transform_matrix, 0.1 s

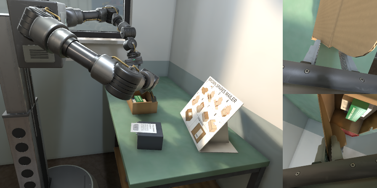R 573 -41 1003, 26 86 -44, -83 -4 -56, 9. L 550 140 1015, 20 -32 -93, -98 -5 -19, 44. Base. Camera 245 -1074 1407, 25 89 -38, 97 -25 6
right matrix: 0.495 -0.829 0.260 0.573 -0.514 -0.038 0.857 -0.041 -0.701 -0.558 -0.445 1.003; gripper: 0.009
left matrix: -0.012 -0.980 0.198 0.550 -0.945 -0.054 -0.323 0.140 0.328 -0.191 -0.925 1.015; gripper: 0.044
base: 0.000 0.000 0.000

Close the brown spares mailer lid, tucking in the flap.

right matrix: 0.608 -0.722 0.330 0.560 -0.507 -0.033 0.861 -0.042 -0.611 -0.691 -0.386 0.992; gripper: 0.000
left matrix: 0.016 -0.985 0.174 0.536 -0.979 -0.050 -0.197 0.146 0.202 -0.167 -0.965 1.007
